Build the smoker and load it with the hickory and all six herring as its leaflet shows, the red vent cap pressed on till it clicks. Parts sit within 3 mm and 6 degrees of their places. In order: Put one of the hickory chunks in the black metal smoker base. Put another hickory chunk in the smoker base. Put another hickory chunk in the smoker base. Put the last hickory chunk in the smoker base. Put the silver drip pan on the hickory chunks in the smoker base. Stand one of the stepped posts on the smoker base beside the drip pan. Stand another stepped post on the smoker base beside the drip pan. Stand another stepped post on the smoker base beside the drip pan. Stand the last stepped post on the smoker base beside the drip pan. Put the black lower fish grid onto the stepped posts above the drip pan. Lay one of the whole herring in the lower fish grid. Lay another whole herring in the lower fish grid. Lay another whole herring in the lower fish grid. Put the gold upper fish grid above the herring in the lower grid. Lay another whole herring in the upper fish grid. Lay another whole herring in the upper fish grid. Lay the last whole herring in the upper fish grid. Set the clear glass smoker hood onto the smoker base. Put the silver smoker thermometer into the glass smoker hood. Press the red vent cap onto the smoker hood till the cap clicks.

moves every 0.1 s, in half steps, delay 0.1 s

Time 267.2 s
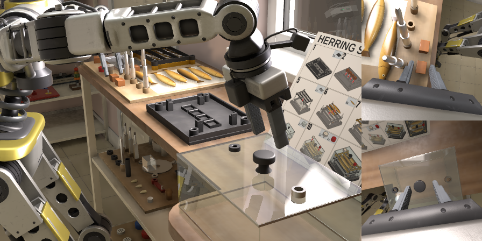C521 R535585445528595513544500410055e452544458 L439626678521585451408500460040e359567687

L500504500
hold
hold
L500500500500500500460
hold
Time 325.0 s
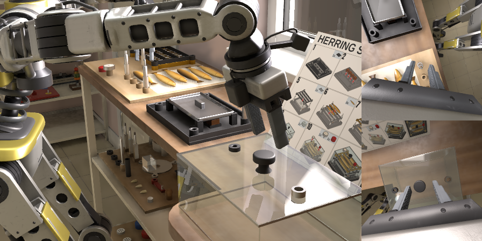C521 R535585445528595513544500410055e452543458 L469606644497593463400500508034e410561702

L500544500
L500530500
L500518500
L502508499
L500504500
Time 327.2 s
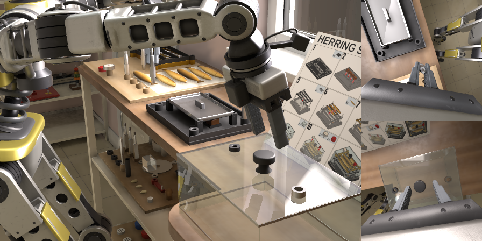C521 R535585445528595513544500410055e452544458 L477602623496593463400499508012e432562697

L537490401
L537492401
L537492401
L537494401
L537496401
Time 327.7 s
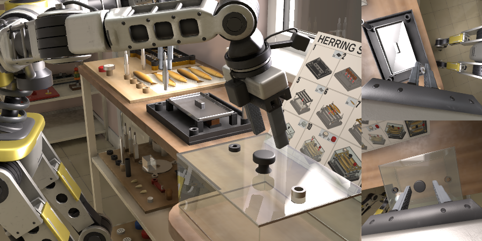C521 R535585445528595513544500410055e452544458 L488599597496593463400499508012e457563680

L537500401
L537502401e550486412
L538506402e542488410
L537512405e535496409
L534526411e526512413
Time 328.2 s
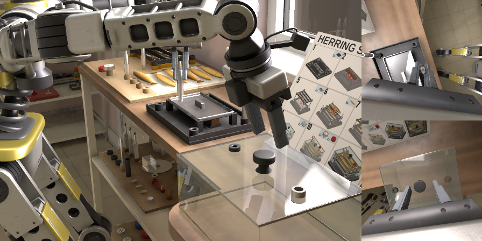C521 R535585445528595513544500410055e452543458 L498599570496593463400499508012e472560656

L529534425
L520538450
L512536474
L507524492
hold
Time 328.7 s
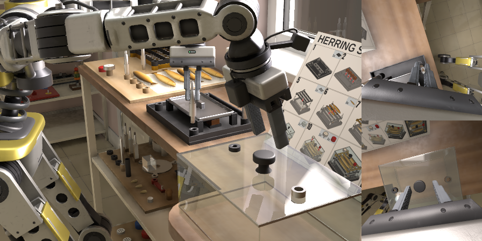C521 R535585445528595513544500410055e452543458 L505607553497593463400499508012e477564639

hold
hold
L499504503502498499500
L499510503
L500516500
L500518500
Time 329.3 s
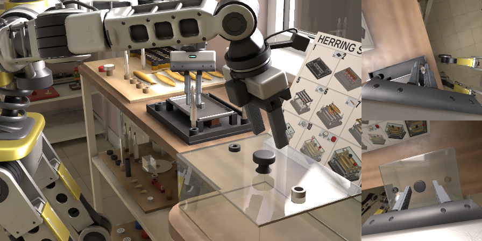C521 R535585445528595513544500410055e452543458 L505610553498593463400500507012e477565639

L500520500
L498522501
L500520500
L500514500
hold
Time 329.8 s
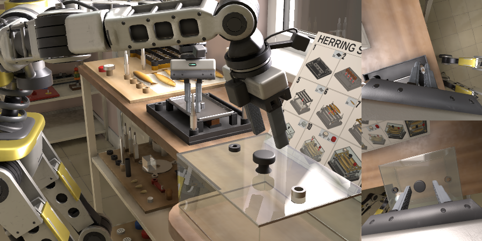C521 R535585445528595513544500410055e452543458 L505615553497593463400500507012e477568639

hold
hold
hold
L500502500500500500514
hold
hold
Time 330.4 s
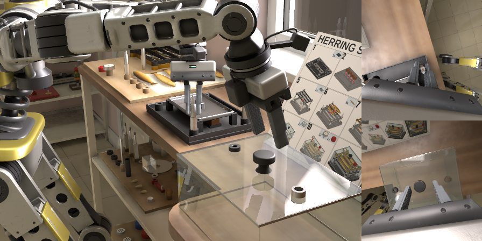C521 R535585445528595513544500410055e452543458 L505616553498593463400500507026e477568639

hold
L500488500
L500470500
L500446500
L499424503
L491422522
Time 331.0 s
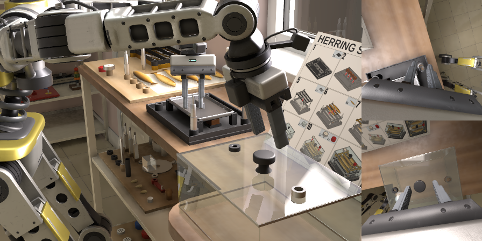C521 R535585445528595513544500410055e452543458 L505610553498593463400500507026e477565639

L477440556502500499500
L466462584504500500508
L462478598507502501500
L461490600509502500500
L459494601509500500500
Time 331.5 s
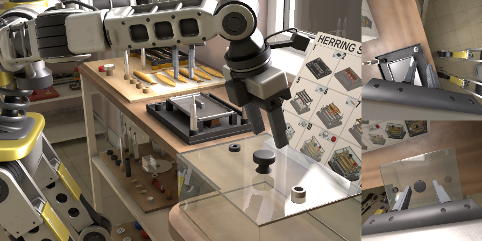C521 R535585445528595514544500410055e452543458 L498596569498594466400501507026e473558654

L460496603509500500500
L460498603512500501500
L459500601512500501500
L459502601511500499500e438492576
L460502603511502499500
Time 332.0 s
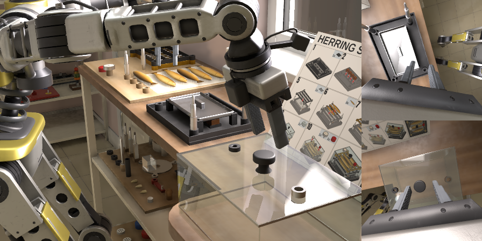C521 R535585445527595514544500410055e452543458 L487595596499597474400501507034e461558675

L458502604510502502500
L460502603510500502500
L460502603512500501500
L460502603511500499500
L459502601511500499500
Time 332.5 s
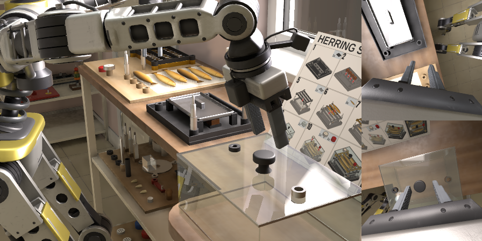C521 R535585445528595514544500410055e452544458 L476595623499598483400501507034e440558693

L459502601510500502500
L460502603510500502500
L460502603512500501500
L460502603511500499500
L459504601511502499500
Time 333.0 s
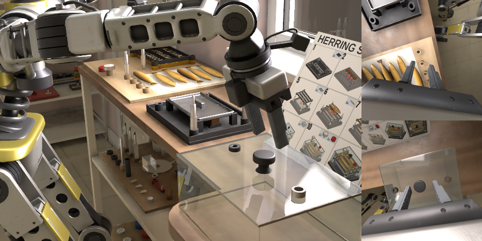C521 R535585445528595514544500410055e452544458 L464595650500600491400500507034e413559702

L459506601511500499500
L462506598509500500500
Re502500499 L465508591507500501500e423506490
L471510575
L479514556
